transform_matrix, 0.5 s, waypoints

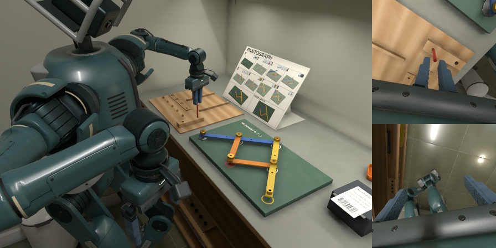R 311 -312 231, -1 0 -100, -38 -92 0, 110. L 252 442 116, 0 0 -100, -52 -85 0, 17. Base. Camera 466 -663 676, -20 83 -52, 97 22 -3
right matrix: 0.923 -0.384 -0.006 0.311 -0.384 -0.923 0.000 -0.312 -0.005 0.002 -1.000 0.231; gripper: 0.110
left matrix: 0.855 -0.519 0.001 0.252 -0.519 -0.855 -0.003 0.442 0.002 0.002 -1.000 0.116; gripper: 0.017
base: 0.000 0.000 0.000

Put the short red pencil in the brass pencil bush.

left matrix: 0.855 -0.518 0.000 0.253 -0.518 -0.855 0.000 0.442 0.000 0.000 -1.000 0.066
